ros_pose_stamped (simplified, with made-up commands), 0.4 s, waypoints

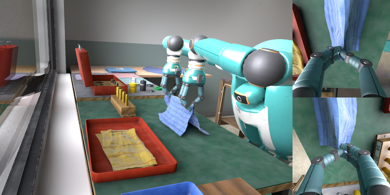R 395 -227 109, 4 0 -100, 100 -9 4, 0, tips 0 -3 142, 12 4 145, -12 2 144. L 410 -15 110, 4 -1 -100, -100 8 -4, 0, tips 0 6 143, 12 -7 145, -12 -7 145. Base. Camera 865 696 349, -35 -90 -25, -94 34 6
right_pose: {position: {x: 0.3953, y: -0.2275, z: 0.1089}, orientation: {x: 0.739, y: 0.673, z: 0.015, w: 0.010}}
right_gripper: {position: 0.0000}
right_thumb: {thumb_x: 0.0000, thumb_y: -0.0031, thumb_z: 0.1422}
right_index: {index_x: 0.0115, index_y: 0.0036, index_z: 0.1453}
right_middle: {middle_x: -0.0115, middle_y: 0.0022, middle_z: 0.1439}
left_pose: {position: {x: 0.4098, y: -0.0149, z: 0.1100}, orientation: {x: -0.677, y: 0.736, z: -0.017, w: 0.010}}
left_gripper: {position: 0.0000}
left_thumb: {thumb_x: 0.0000, thumb_y: 0.0059, thumb_z: 0.1432}
left_index: {index_x: 0.0115, index_y: -0.0066, index_z: 0.1452}
left_middle: {middle_x: -0.0115, middle_y: -0.0069, middle_z: 0.1449}
base: {forward: 0.0000, left: 0.0000, turn_left: 0.000}

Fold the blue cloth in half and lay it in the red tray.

right_pose: {position: {x: 0.4430, y: -0.1948, z: 0.1683}, orientation: {x: 0.733, y: 0.678, z: 0.040, w: 0.038}}
right_thumb: {thumb_x: 0.0000, thumb_y: 0.0065, thumb_z: 0.1372}
right_index: {index_x: 0.0115, index_y: -0.0069, index_z: 0.1406}
right_middle: {middle_x: -0.0115, middle_y: -0.0058, middle_z: 0.1409}
left_pose: {position: {x: 0.4564, y: 0.0163, z: 0.1712}, orientation: {x: -0.679, y: 0.732, z: -0.042, w: 0.037}}
left_thumb: {thumb_x: 0.0000, thumb_y: -0.0050, thumb_z: 0.1378}
left_index: {index_x: 0.0115, index_y: 0.0044, index_z: 0.1402}
left_middle: {middle_x: -0.0115, middle_y: 0.0020, middle_z: 0.1408}
